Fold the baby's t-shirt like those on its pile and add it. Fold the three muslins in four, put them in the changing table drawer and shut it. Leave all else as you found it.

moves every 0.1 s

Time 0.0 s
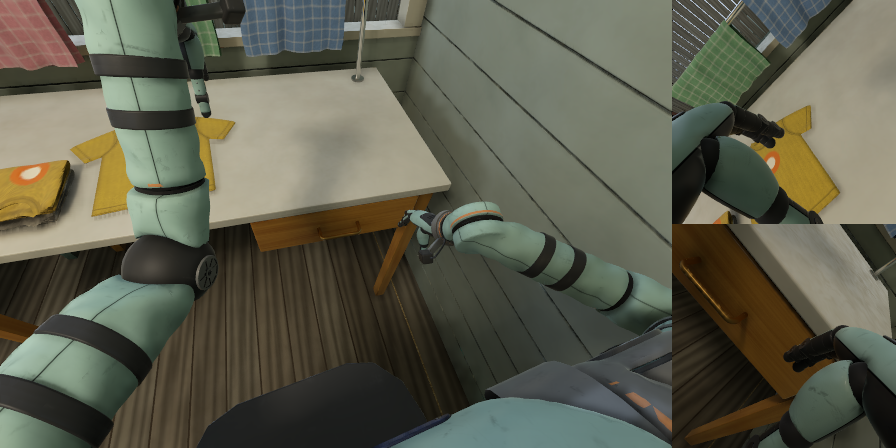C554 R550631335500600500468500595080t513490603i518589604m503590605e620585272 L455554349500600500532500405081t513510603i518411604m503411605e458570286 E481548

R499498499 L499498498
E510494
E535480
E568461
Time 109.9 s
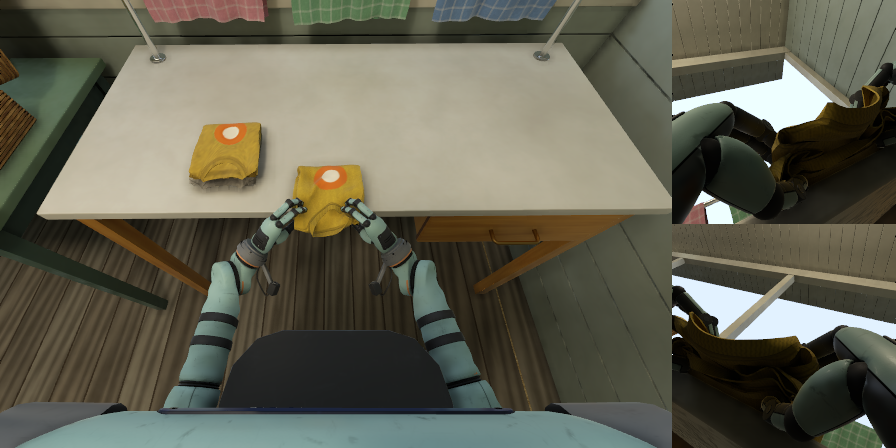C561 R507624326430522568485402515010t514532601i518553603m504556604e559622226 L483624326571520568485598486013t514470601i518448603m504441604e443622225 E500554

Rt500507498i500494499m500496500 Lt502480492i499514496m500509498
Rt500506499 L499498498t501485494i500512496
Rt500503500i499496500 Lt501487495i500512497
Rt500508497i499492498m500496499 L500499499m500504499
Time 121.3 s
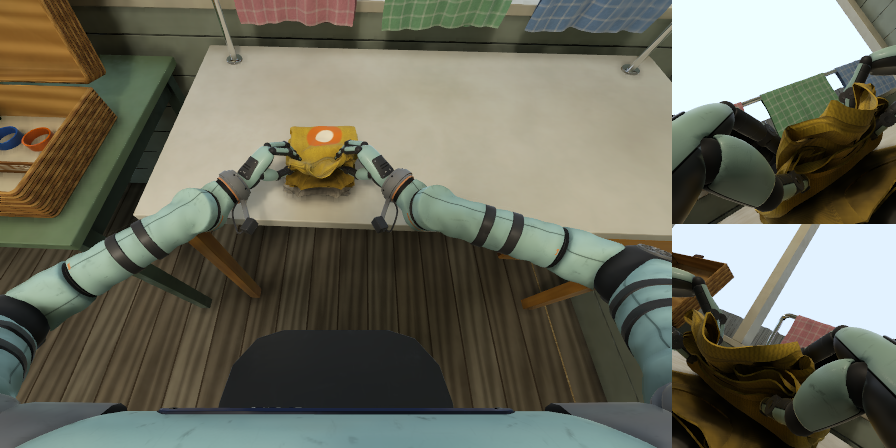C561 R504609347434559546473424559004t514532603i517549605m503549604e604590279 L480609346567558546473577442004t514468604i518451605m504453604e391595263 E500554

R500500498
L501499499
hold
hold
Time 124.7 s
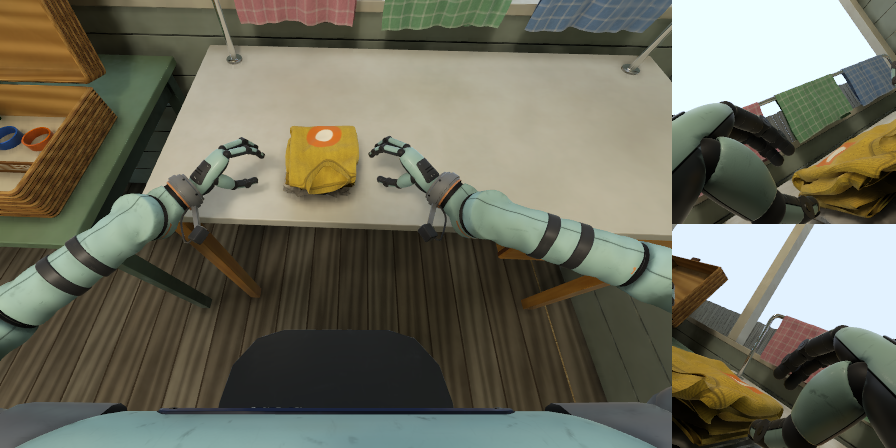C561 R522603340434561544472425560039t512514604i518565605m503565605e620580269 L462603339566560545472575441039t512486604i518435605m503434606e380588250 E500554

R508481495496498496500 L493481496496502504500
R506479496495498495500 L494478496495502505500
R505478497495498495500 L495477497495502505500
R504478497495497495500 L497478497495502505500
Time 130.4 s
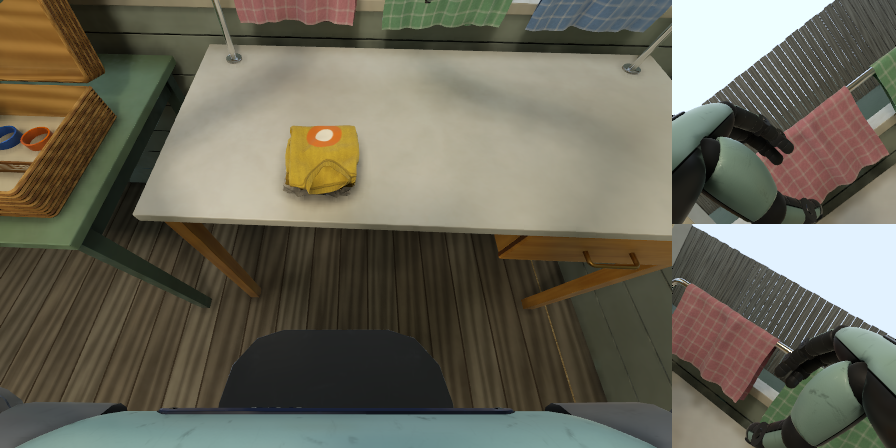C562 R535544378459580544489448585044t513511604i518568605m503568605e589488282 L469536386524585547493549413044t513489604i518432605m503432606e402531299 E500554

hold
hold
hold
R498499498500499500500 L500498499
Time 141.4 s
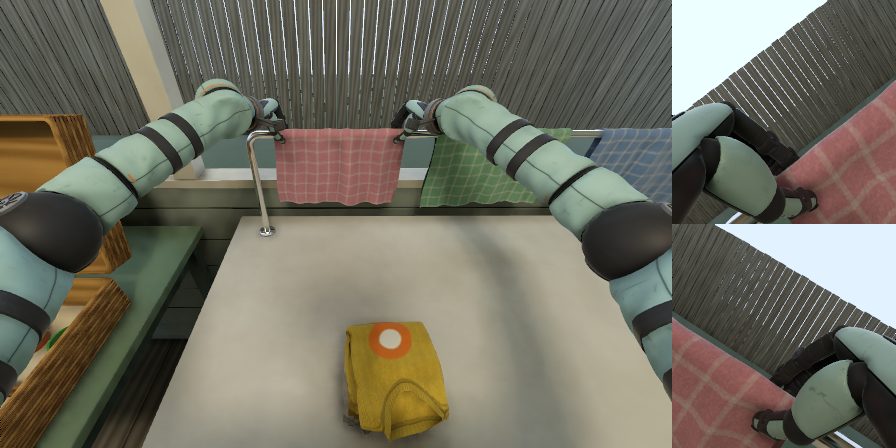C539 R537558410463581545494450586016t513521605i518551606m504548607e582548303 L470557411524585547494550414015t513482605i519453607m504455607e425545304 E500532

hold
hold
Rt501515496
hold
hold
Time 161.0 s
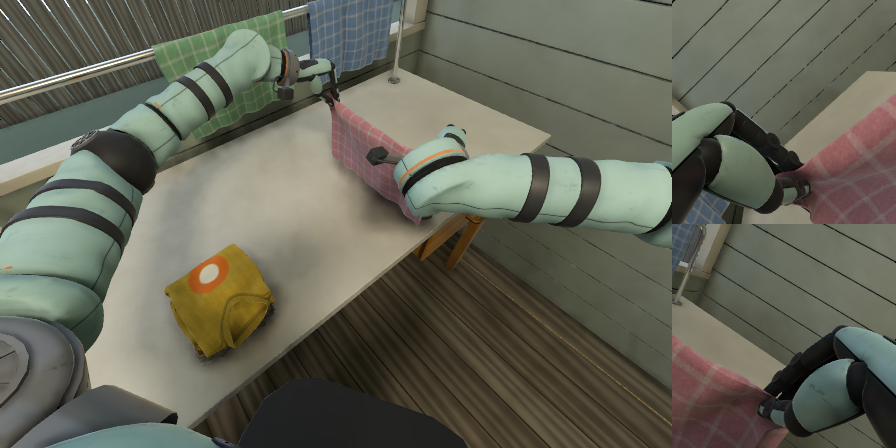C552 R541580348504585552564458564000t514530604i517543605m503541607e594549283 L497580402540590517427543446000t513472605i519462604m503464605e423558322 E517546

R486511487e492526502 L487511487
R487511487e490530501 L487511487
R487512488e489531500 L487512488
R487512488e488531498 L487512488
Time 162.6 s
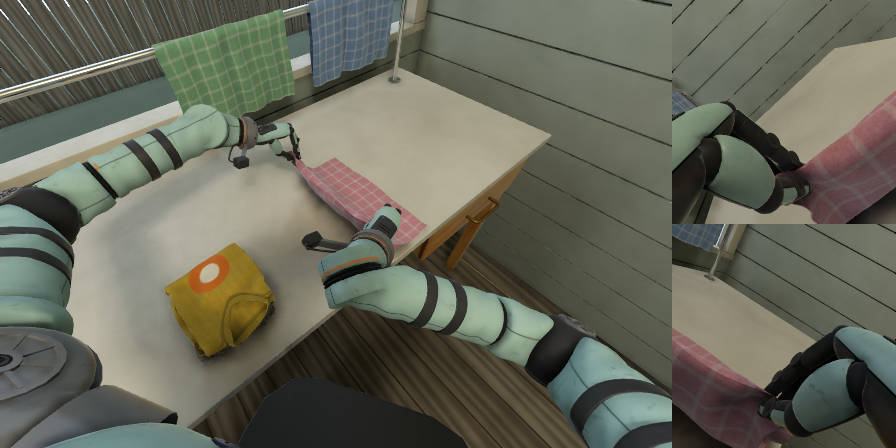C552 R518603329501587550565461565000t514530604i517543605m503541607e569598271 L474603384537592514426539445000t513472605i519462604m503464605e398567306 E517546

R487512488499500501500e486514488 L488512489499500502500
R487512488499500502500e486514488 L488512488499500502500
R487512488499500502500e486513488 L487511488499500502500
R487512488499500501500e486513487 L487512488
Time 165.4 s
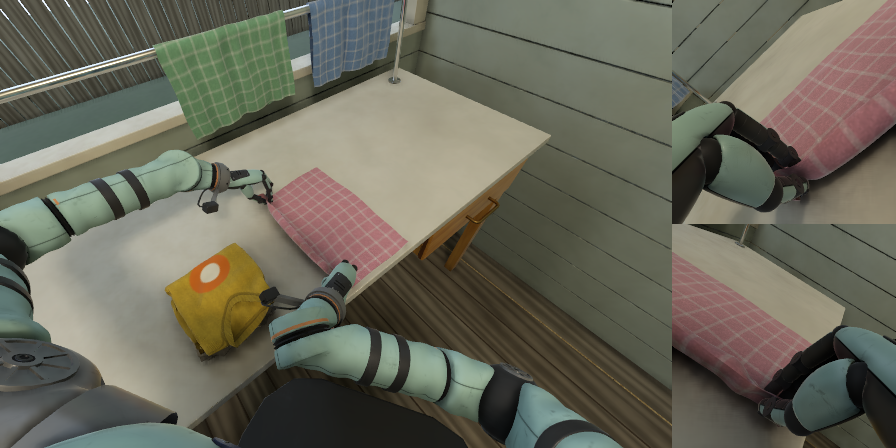C552 R498624313492591541567474569002t514531604i518546605m504546606e555610259 L454624368526596506422525442000t513469604i519456605m503457605e387568294 E517546

R499498498497498502500t498493501i500511500m500512499 L499498498498499503500t500504500i499489500m501487500
R498498497497497502500t499497501i500505501m500505500e504496506 L498497497498499503500t500502501i498493500m501493501
R497498496498496503500t500493500i500507501m500507500 L498497496498499503500t500507500i499491500m500492500e499491502
R497498496498496503500t500498500i500501500m500501500 L497497496498498503500t500503500i500497500m500498500e499490502
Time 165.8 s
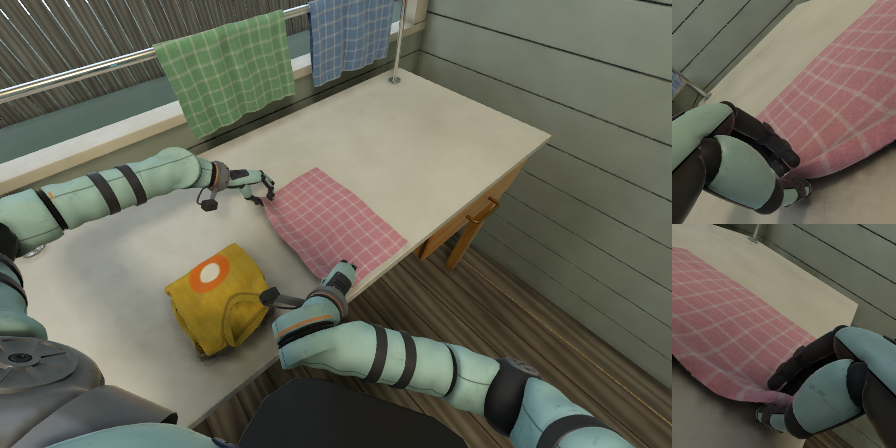C552 R496624312487592537565480574016t513525605i518554606m504554605e557609261 L453624367521598503422519440014t513473604i517447605m504447605e386564295 E517546

R494498494497495503500t500493500i500506500m500506500 L494497493498498503500t500507500i501494500m500494500e497491499
R491498491496493503500t500499500i500501500m500501500 L490498490498498503500t500503500i500499500m500498500e495491496
R488497488497490502500t500494500i500506500m500505500e501499502 L487498488498498502500t500507500i500494500m500494500e492490492
R486496487498489501500t500499500i500501500m500501500e501500500 L486497487499497501500t500502500i500498500m500498500
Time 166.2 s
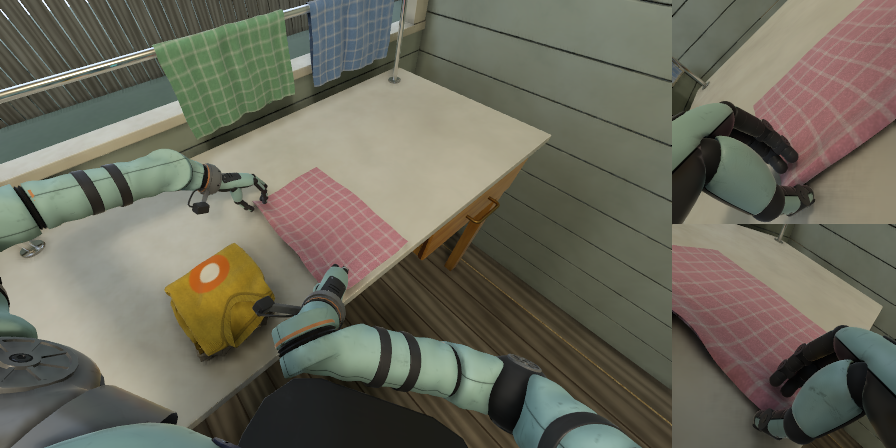C552 R491623308480593530555486582025t512521605i518558606m503558605e557608261 L448623363518598501424515437024t513479604i518442605m504442605e384559293 E517546

R492495491500490500500t500495500i500505500m500505500e503499501 L491495492500497501500t500505500i500495500m500495500
R499492495502492500500t500499500i500501500m500501500e508498502 L496492498500496500500t500502500i500498500m500498500
R505489497502494499500t500495500i500504500m500504500e510497504 L499489500500496499500t500505500i500496500m500496500
R507485497503494499500t500499500i500501500m500501500 L500485501501496499500t500502500i500498500m500498500
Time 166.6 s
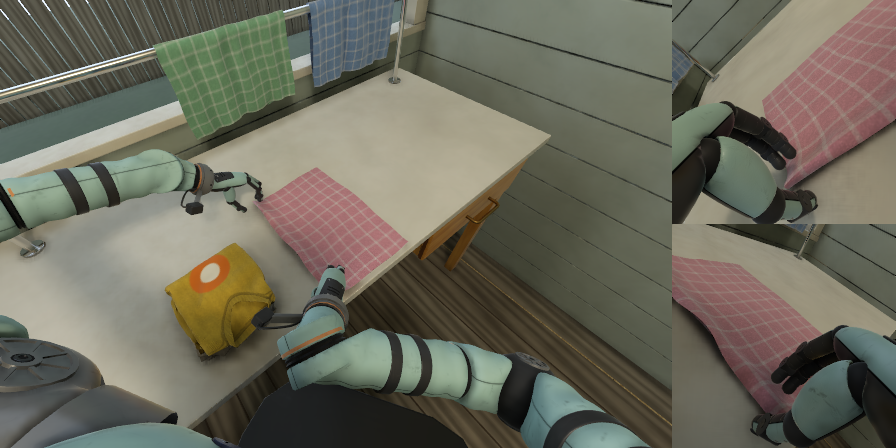C552 R491620306477593530545483588031t512517605i518561606m503562605e560608262 L445620362518598502428515432032t513483604i518438605m504438605e382555291 E517546

R510482497503495499500t500496500i500504500m500503500 L499481501503495498500t500504500i500497500m500497500
R512479497503496498500t500499500i500501500m500501500 L499478500503494497500t500502500
R514478497504497498500t500497500i500503500m500503500 L500476500503495497500t500503500i500498500m500498500
R516478498504498498500i500501500m500501500 L500476500504495497500i500498500m500498500
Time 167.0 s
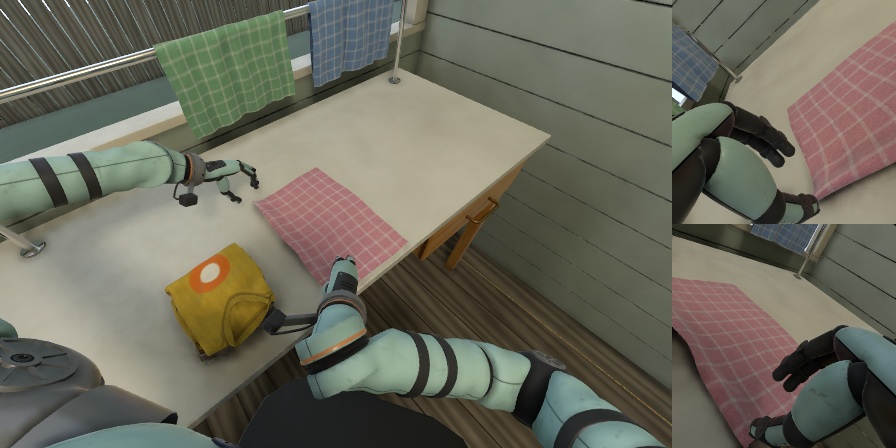C552 R497611306477592533539477589036t512515605i518564606m503564605e565607263 L445611364522597509434521428037t512486604i518436605m504436605e380548289 E517546

R515481499503499499500t501498500i500502500m500502500e508498502 L500480501504496497500
R513485500503500499500e507497502 L500485500503497497500
R507491500e503498501 L501491499
R502497499 L501496499
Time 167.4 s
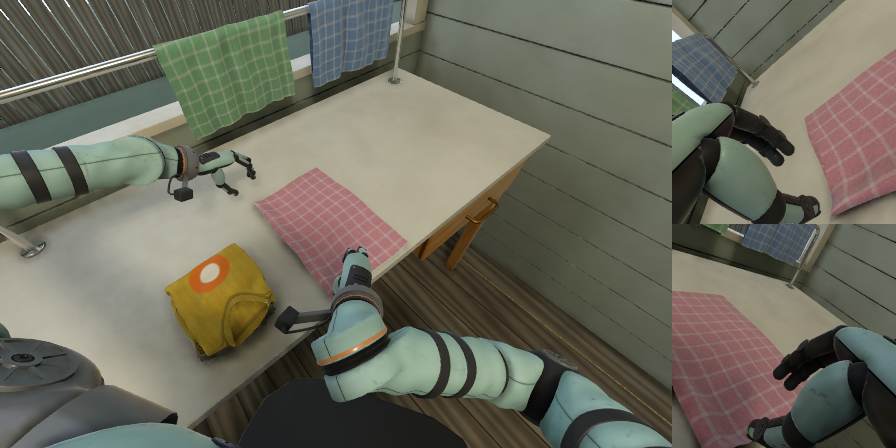C552 R501606306478591536539474589039t513514605i518565606m503565605e567606263 L445606364525596513438526426039t512486604i518435605m504435605e379544287 E517546

hold
hold
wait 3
L502498498
hold
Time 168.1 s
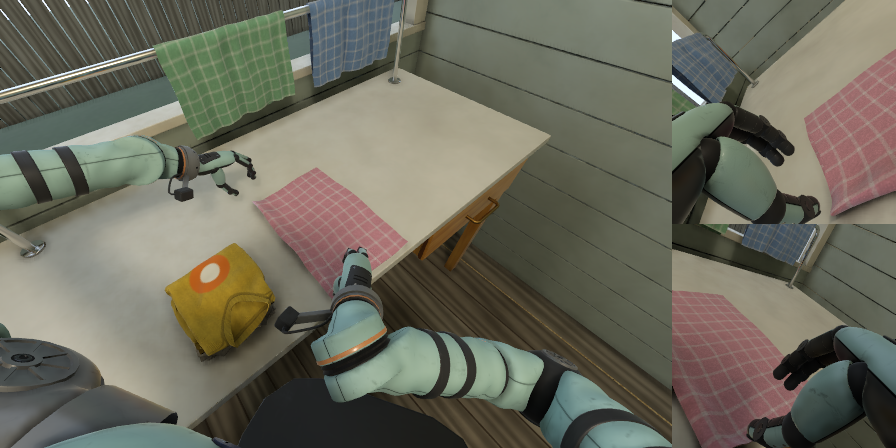C552 R501606306478591536539474588039t513514605i518565606m503565605e568606263 L445606364525596513438526426039t512486604i518435605m504435605e379544287 E517546

hold
hold
R506494504 L506493501501499500500
R513488509501499500500t500499500 L511488504501498499500
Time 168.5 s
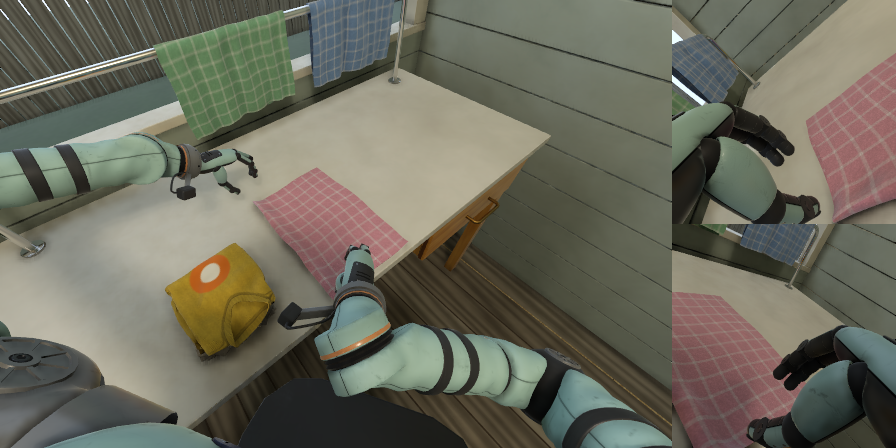C552 R502605308478591536539474589039t513514605i518565606m503565605e568606263 L447605365525596514439527426039t512486604i518435605m504435605e380544287 E517546

R520483514502499499500 L517483506501498499500
R524479519502499499500e524481514 L522479507502498499500
R527477522502498499500e530475516 L524476509502497498500
R529475523503498499500e533473514 L526475510502497497500t500501500
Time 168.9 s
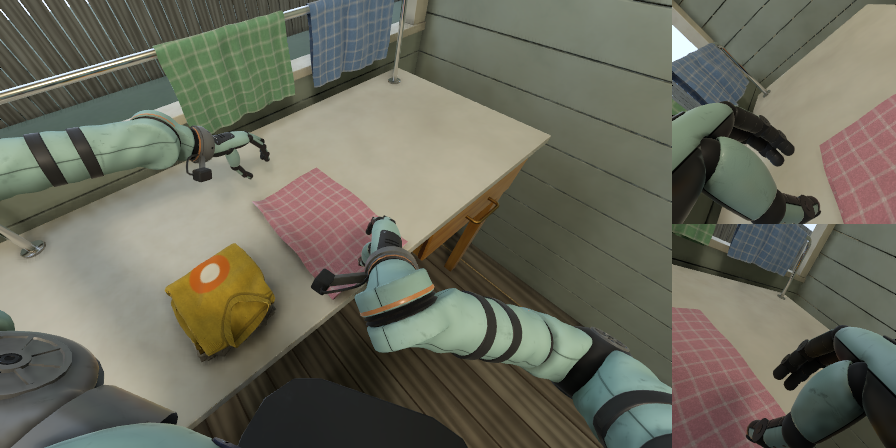C552 R513596317479590538536471589039t513513605i518565606m503565605e578598269 L456596369527595517442530424039t512486604i518435605m504435605e382544291 E517546

R530475523503498499500e533472511 L526475510502497497500
R530474523503498499500e532472507 L526474509502497498500
R530474523503498500500e531472504 L526474509502497498500
R530474523503498500500t500499500i500501500m500501500e530472501 L526474510502497498500i500499500m500499500
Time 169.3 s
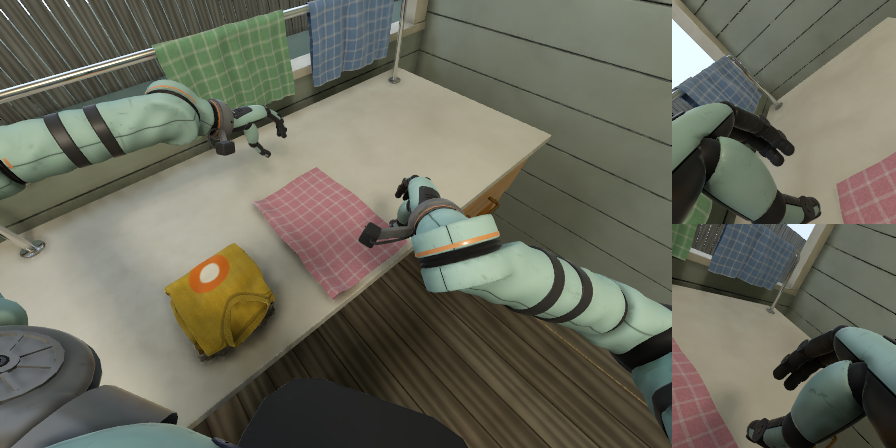C552 R526585327478589541533467589040t513513605i518565606m503566605e593586272 L467585374529594520447533422040t512487604i518435605m504435605e386546297 E517546

R530474523503499499500e527474499 L526474510502497498500
R530474524503499499500 L526474510503497498500
R529475523503498499500 L526474509503497497500
R530474523503498499500 L526474509502497497500t500501500
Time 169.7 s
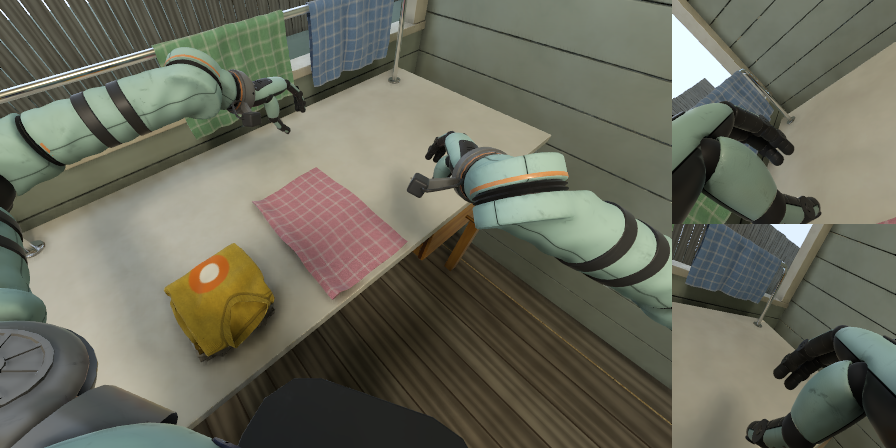C552 R539575338479587544530463588041t513512605i518566606m503566605e603575270 L478574379531592525452538421041t512487604i518434605m503434605e393549305 E517546

R530474523503498499500 L526474510502497498500
R530475523503498500500 L526475510503497498500
R530475523503498500500 L526475509503497498500
R530475523504499499500t500499500i500501500m500501500 L526474509502497498500i500499500m500499500
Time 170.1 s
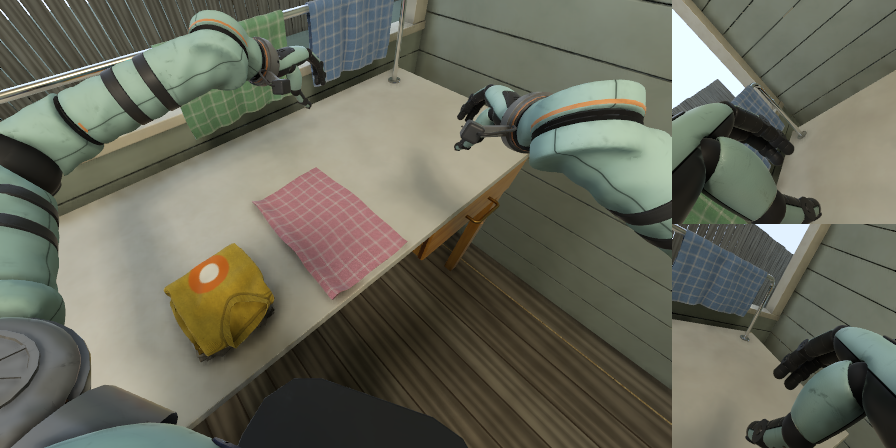C552 R552564350478586546527460587041t513512605i518566606m503566605e610568268 L490564384533590529457541420042t512488604i518434605m503434605e402549313 E517546

R530474523504499499500 L526474509502497497500
R529474523503498499500 L525474510503497497500
R529475523503498499500 L525475510503497498500
R530475523503498499500 L525475509502497498500
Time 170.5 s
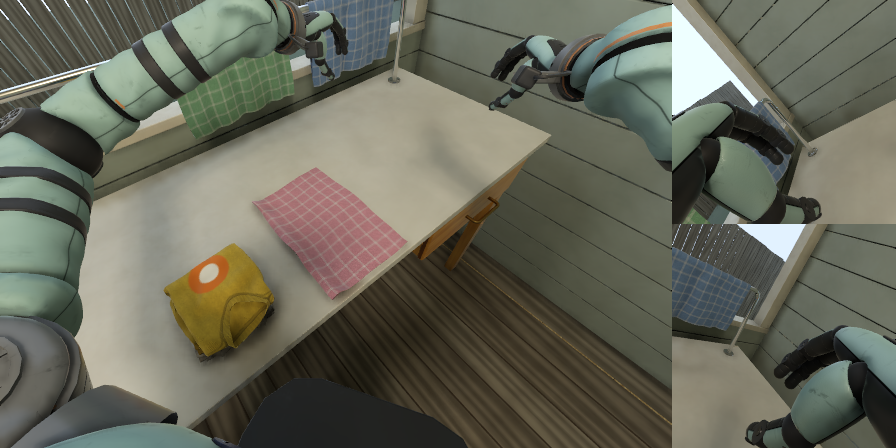C552 R565553361478584549524456586043t513512605i518567606m503567605e612561267 L501553389534588533462545419042t512488604i518433605m503433605e413547320 E517546

R530474523503499499500 L526475509502497498500
R529474523503499499500 L526474509503497498500
R527476521503498499500 L524475509503498498500
R524478519503499499500i500501500 L521478508502498497500t500501500
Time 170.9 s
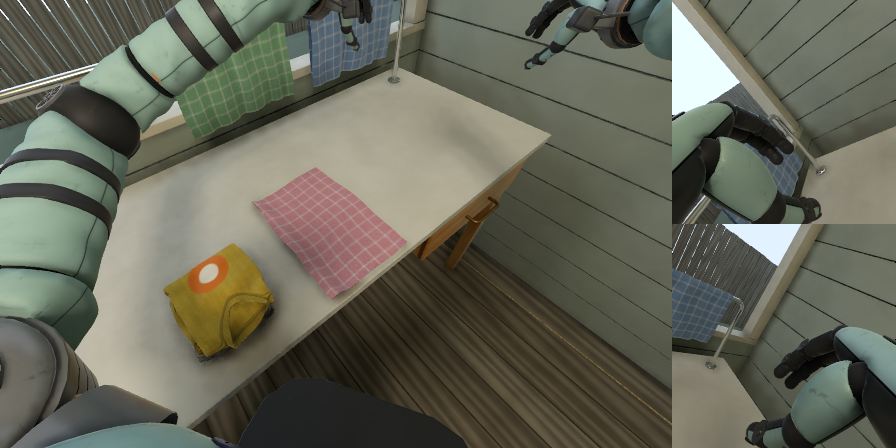C552 R577543371478583552521452585043t513512605i518567606m503567605e612554269 L512543394536586536466548419042t512488604i518433605m503433605e426544324 E517546

R519482515503499500500 L516482506502498498500
R513487511502499500500 L511486504502498499500
R506492505 L506492501501499499500
hold
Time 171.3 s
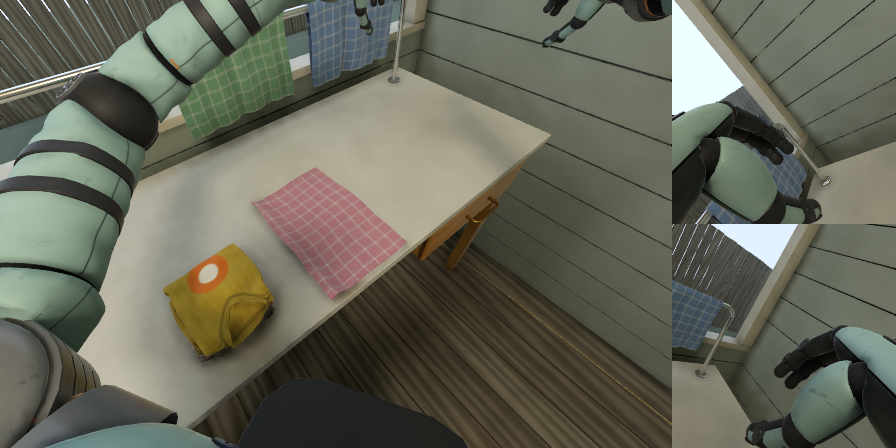C552 R582539375477582553520451585043t513512605i518568606m503567605e610551271 L516538396537585538469550419043t512489604i518433605m503433605e433541326 E517546

hold
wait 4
L499499499
hold
hold
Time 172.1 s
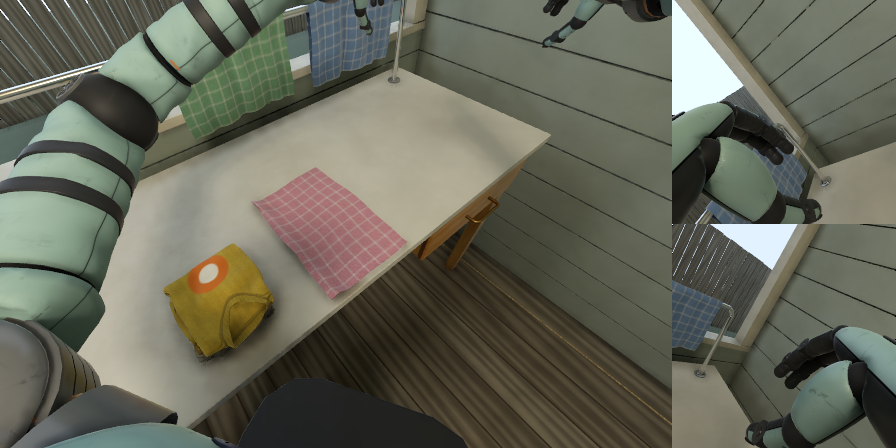C552 R582539375477582553520450585043t513512605i518568606m503567605e610551271 L516539396537585538469550419043t512489604i518433605m503433605e433541326 E517546

L499498498
hold
B501499502
B503495509
L500499499 B506490519
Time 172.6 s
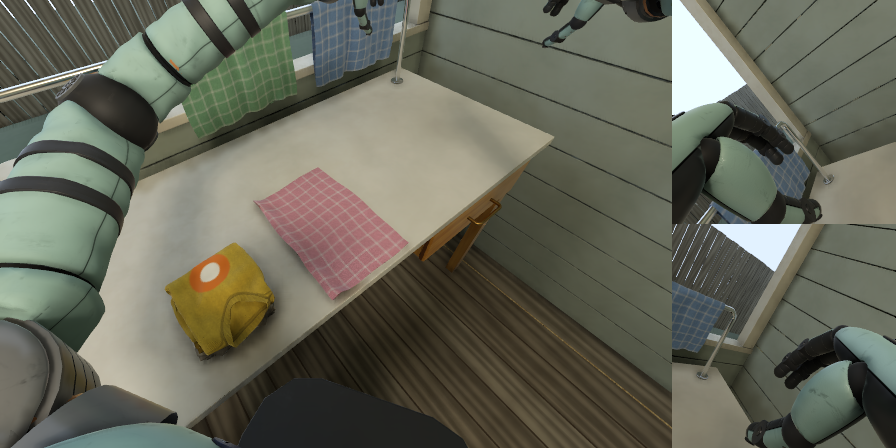C552 R582538375477582553520450585043t513512605i518568606m503567605e611551271 L516538396537585539469550419043t512489604i518433605m503433605e434541326 E517546

B510485529
B514481537
B517476546
B520472554
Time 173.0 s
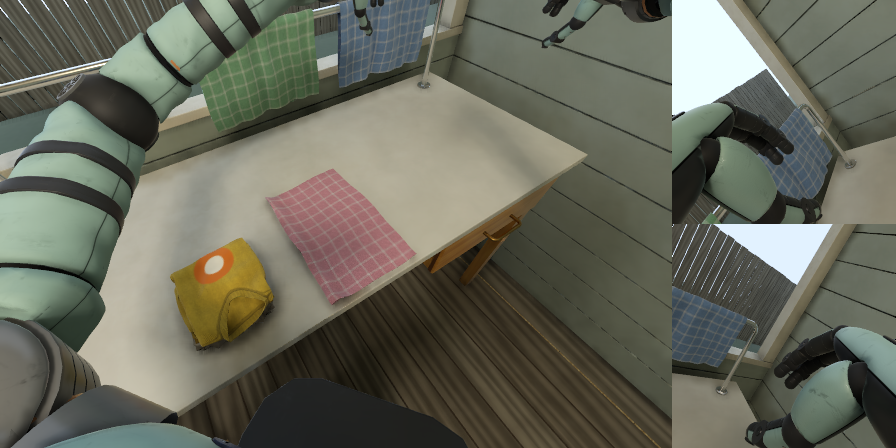C552 R582539376477582553520450585043t513512605i518568606m503567605e610551272 L516539396537585538469550419043t512489604i518433605m503433605e433542326 E517546

B523469562
R500498498 B525467567
B527464572
B529462575
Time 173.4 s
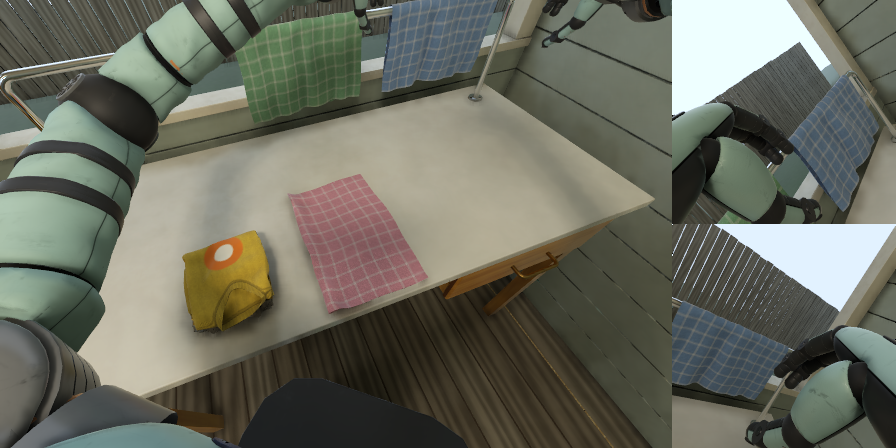C552 R582538376477582553520450585043t513512605i518568606m503567605e610551272 L516539396537585539469550419043t512489604i518433605m503433605e433542326 E517546

B530462578
B530461580
B530461579
B530461577
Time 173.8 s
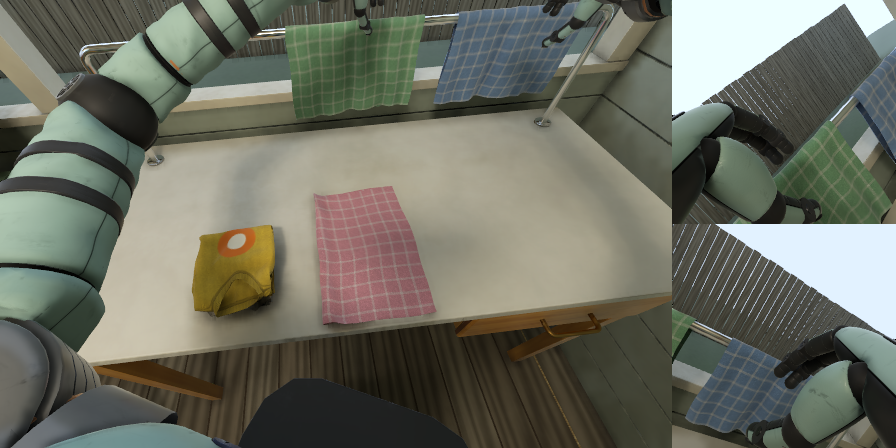C552 R582539375477582553520450585043t513512605i518568606m503567605e609551267 L516539396537585538469550419043t512489604i518433605m503433605e433542327 E517546

B529463574
B527465571
B524467566
B522470560
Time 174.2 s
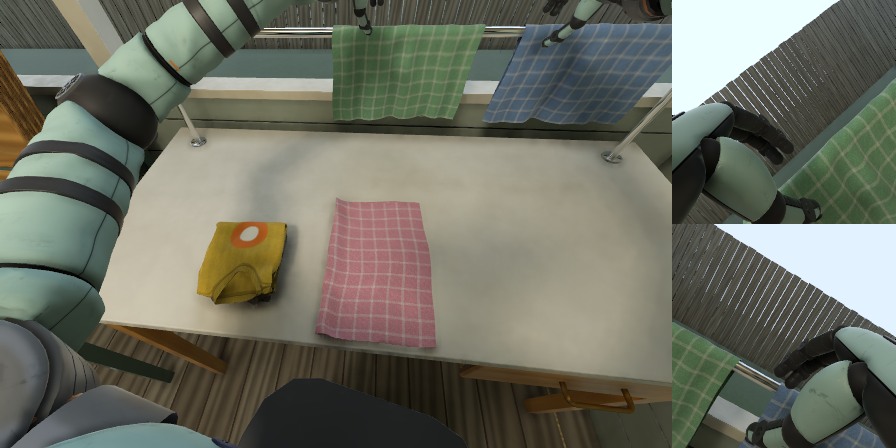C552 R582539375477582553520451585043t513512605i518568606m503567605e609551268 L516539396537585538469550419043t512489604i518433605m503433605e432541326 E517546

B520473553
B516478544
B513482536
B510486527
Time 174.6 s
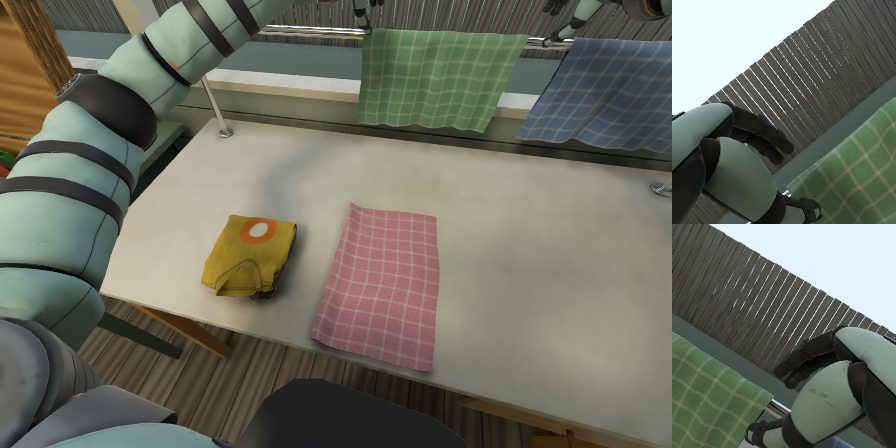C552 R582539375477582553520450585043t513512605i518568606m503567605e609551269 L516539396537585538469550419043t512489604i518433605m503433605e432541326 E517546

B506491517
hold
hold
hold
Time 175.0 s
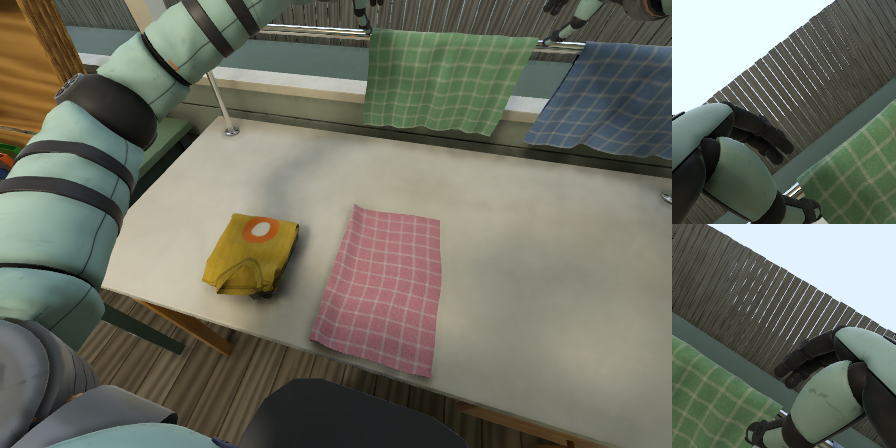C552 R582538375477582553520450585043t513512605i518568606m503567605e610551271 L516538396537585539469550419043t512489604i518433605m503433605e432541326 E517546

hold
hold
hold
hold
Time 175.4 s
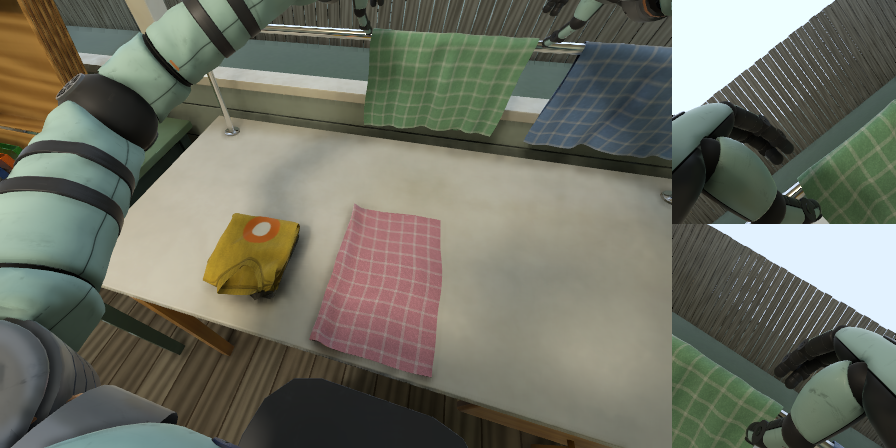C552 R582539375477582553520451585043t513512605i518568606m503567605e610551271 L516539396537585538469550419043t512489604i518433605m503433605e432541326 E517546

hold
hold
hold
E498500
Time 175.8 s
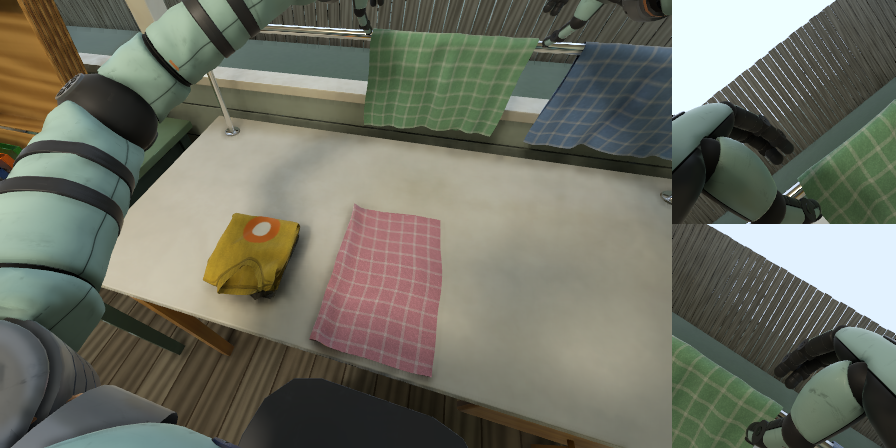C552 R582538375477582553520450585043t513512605i518568606m503567605e610551271 L516539396537585539469550419043t512489604i518433605m503433605e432541326 E517546

E484491
E460476
E438463
E434461
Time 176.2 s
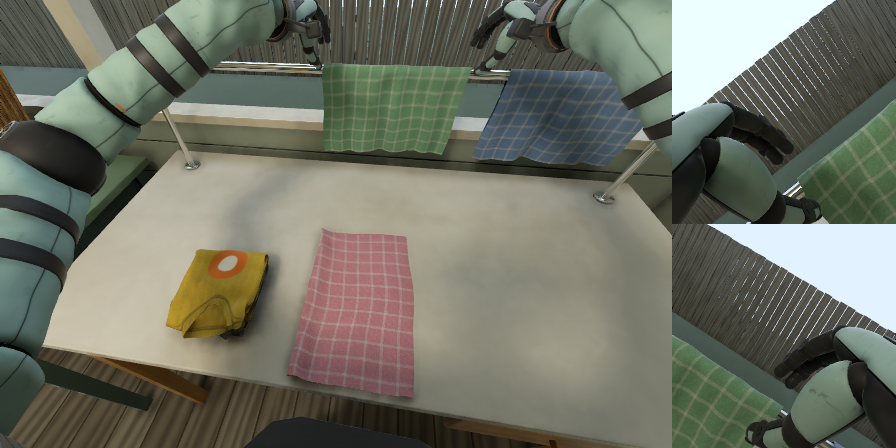C547 R556540386468582548505450587043t513512605i518568606m503567605e601552288 L487540394529585544483550415043t512489604i518433605m503433605e417543311 E507540

E452472
hold
hold
hold
